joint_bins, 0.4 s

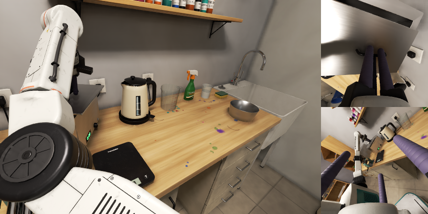R joints 142 87 74 143 138 29 -27, 394 -76 367, 33 94 -7, 94 -34 -6, 116. L joints 139 78 70 57 -60 -129 -30, 489 835 228, 18 23 -96, 72 63 29, 15. Torso joints 613. Camera 14 412 490, 87 13 -48, 19 -98 9

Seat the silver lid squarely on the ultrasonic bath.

128 128 128 128 128 128 128 255 112 110 126 78 116 157 89 1 128
